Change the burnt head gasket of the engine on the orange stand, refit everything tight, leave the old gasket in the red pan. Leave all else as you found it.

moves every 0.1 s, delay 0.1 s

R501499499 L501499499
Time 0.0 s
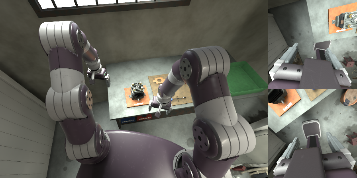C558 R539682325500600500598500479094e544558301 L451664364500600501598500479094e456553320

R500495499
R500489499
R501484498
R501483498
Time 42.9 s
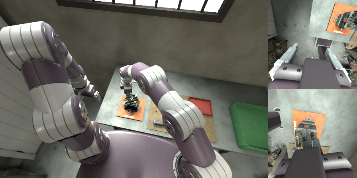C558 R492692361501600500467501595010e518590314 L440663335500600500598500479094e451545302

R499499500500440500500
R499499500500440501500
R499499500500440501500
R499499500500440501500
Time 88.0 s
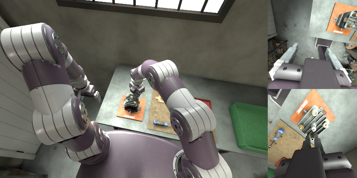C558 R507692358500600500447500585017e526583314 L440663335500600500598500479094e451545302

R501499499500558500500
R501499498500558500500
R501499498500559500500
R500499499500558500500
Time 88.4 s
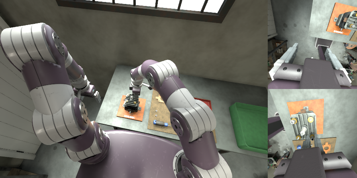C558 R507692358500600500532500595017e526583314 L440663335500600500598500479094e451545302

R500499499500558500500
R501499499500558500500
R501499499500558501500
R501499499500558501500
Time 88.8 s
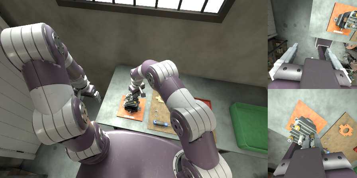C558 R507692358500600500593500537017e526583314 L440663335500600500598500479094e451545302

R501499499500558500500
R501499499500558500500
R500499499500558500500
R501499499500559500500
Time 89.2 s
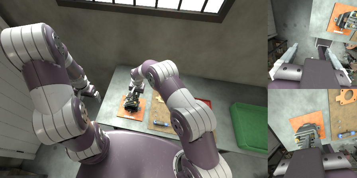C558 R507692358500600500582500443017e526583314 L440663335500600500598500479094e451545302

R501499499500558500500
R501499499501558500500
R500499499501558500500
R500499498500558501500
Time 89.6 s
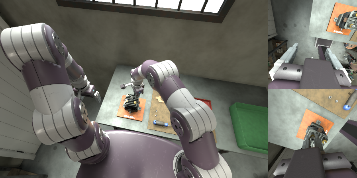C558 R507692358500600500520500402017e526583314 L440663335500600500598500479094e451545302

R501499498500554501500
R501499499500534500500
hold
hold
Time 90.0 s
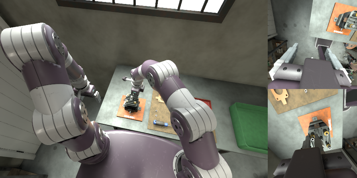C558 R507692358500600500468500405017e526583314 L440663335500600500598500479094e451545302

R501499499501500500500
hold
hold
R501499499500476500483
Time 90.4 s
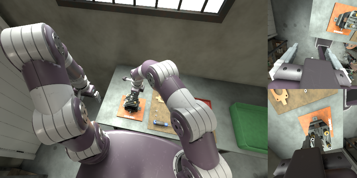C558 R507692358500600501468501405017e526583314 L440663335500600500598500479094e451545302

R501499499500451500500
R500499499500442500500
R500499499500442500500
R501499499500442500500
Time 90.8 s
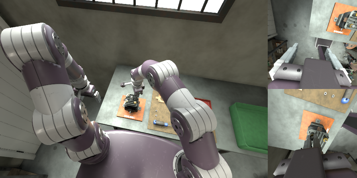C558 R507692358500600500545500411010e526583314 L440663335500600500598500479094e451545302

R501499499500441500500
R501499499500442500500
R501499499500442500500
R501499499500442500500
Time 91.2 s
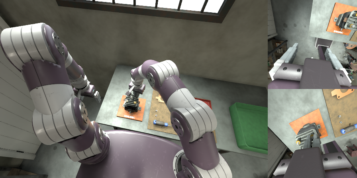C558 R507692358499600500597501477010e527583314 L440663335500600500598500479094e451545302

R501499499500442500500
R501499499501442500500
R501499499501441500500
R501499499500441500500
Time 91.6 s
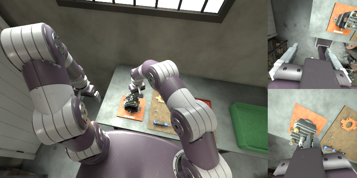C558 R507692358499600500580501560010e527583314 L440663335500600500598500479094e451545302

R501499499500442500500
R501499499500442500500
R501499499501441500500
R501499499501442500500
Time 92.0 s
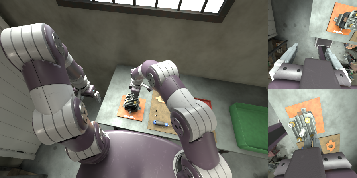C558 R507692358500600499505501600010e527583314 L440663335500600500598500479094e451545302

R501499499500442500500
R501499499500442500500
R501499499501442500500
R501499499501442500500
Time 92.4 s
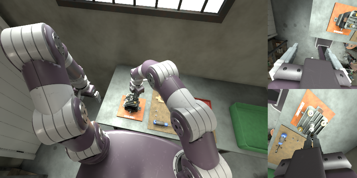C558 R507692358500600499427501569010e526584314 L440663335500600500598500479094e451545302

R501499499501441500500
R501499499501442500500
R501499500500446500500
R501499500500466500500
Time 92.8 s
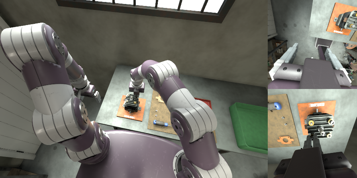C558 R507692358500600500400500490010e526583314 L440663335500600500598500479094e451545302

hold
R501499500501498500500
hold
hold
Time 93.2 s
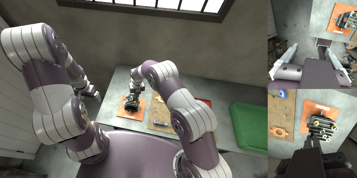C558 R507692358500600500402500478010e526583314 L440663335500600500598500479094e451545302

R501499499501525500510
R501499499500549500507
R501499499500558500500
R501499499500559500500
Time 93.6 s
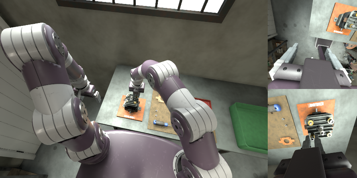C558 R507692358500600500406500535017e526583314 L440663335500600500598500479094e451545302

R500499498500558500500
R500499498500558500500
R501499499500558500500
R501499499500558500500
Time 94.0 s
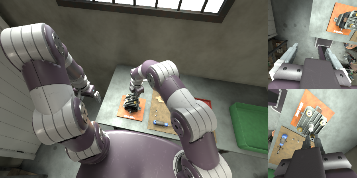C558 R507692358500600500466500594017e526583314 L440663335500600500598500479094e451545302

R501499499500559500500
R501499498500558500500
R501499498500558500500
R500499499500558500500
